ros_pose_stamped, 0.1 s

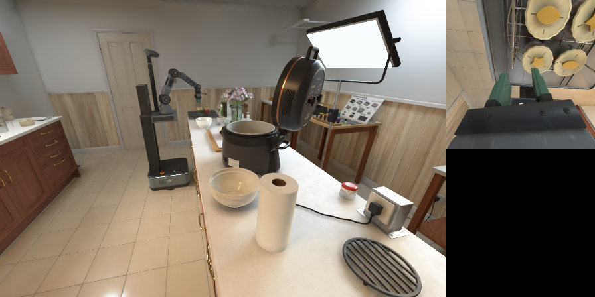R 468 154 147, 0 0 -100, 24 -97 0, 40. Base. Camera 204 -2320 545, 21 89 -40, 97 -24 -1
pose: {position: {x: 0.4683, y: 0.1544, z: 0.1469}, orientation: {x: -0.992, y: -0.123, z: -0.001, w: 0.001}}
gripper: {position: 0.0400}
base: {forward: 0.0000, left: 0.0000, turn_left: 0.000}

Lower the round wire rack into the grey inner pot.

pose: {position: {x: 0.4685, y: 0.1653, z: 0.1478}, orientation: {x: -0.999, y: -0.041, z: -0.001, w: 0.001}}
